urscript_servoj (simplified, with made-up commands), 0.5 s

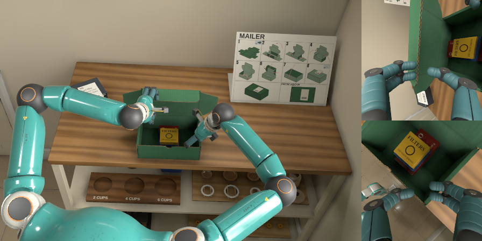R joints 108 73 -56 99 -78 78 -96, 580 -154 89, 16 39 -91, 85 -53 -8, 27, tips 0 -23 130, 12 21 130, -12 22 131. L joints 146 52 -84 113 -121 85 -77, 594 -1 233, 84 -7 -54, -55 -14 -83, 19, tips 0 19 130, 12 -17 131, -12 -17 131. Torso joints 298. Base. Camera -358 -273 1234, 66 12 -74, 23 -97 4
right: servoj([1.8788, 1.2789, -0.9812, 1.7253, -1.3632, 1.3556, -1.6689])
right: rq_move(200)
right: set_thumb([0.000, -0.023, 0.130])
right: set_index([0.012, 0.021, 0.130])
right: set_middle([-0.012, 0.022, 0.131])
left: servoj([2.5447, 0.9008, -1.4613, 1.9779, -2.1172, 1.4814, -1.3432])
left: rq_move(217)
left: set_thumb([0.000, 0.019, 0.130])
left: set_index([0.012, -0.017, 0.131])
left: set_middle([-0.012, -0.017, 0.131])
set_torso([0.298])
set_base([0.000, 0.000, 0.0000])

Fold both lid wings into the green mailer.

right: servoj([1.9980, 1.2476, -0.9083, 1.4629, -1.3462, 1.5075, -2.1091])
right: rq_move(198)
right: set_thumb([0.000, -0.023, 0.129])
right: set_middle([-0.012, 0.023, 0.131])
left: servoj([2.4337, 1.2490, -1.2954, 1.9350, -1.6598, 1.3630, -1.5811])
left: rq_move(203)
left: set_thumb([0.000, 0.022, 0.130])
left: set_index([0.012, -0.021, 0.131])
left: set_middle([-0.012, -0.021, 0.130])
set_base([0.000, 0.000, -0.0003])
